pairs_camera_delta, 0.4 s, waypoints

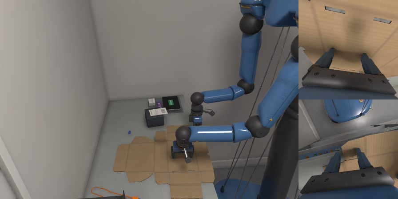R 288 195 1380, 7 90 43, -3 44 -90, 50. L 176 298 1217, 9 62 78, -100 5 7, 84. Base. Camera 885, -8 -87 -49

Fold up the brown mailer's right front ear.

R: position x=-1 y=+13 z=-4 rotation rx=+0.0 ry=+0.1 rz=-0.1 | L: position x=+1 y=+11 z=+7 rotation rx=-0.1 ry=-0.1 rz=-0.2 grip=-1 | base forward=+0 left=+0 turn_left=+0.0
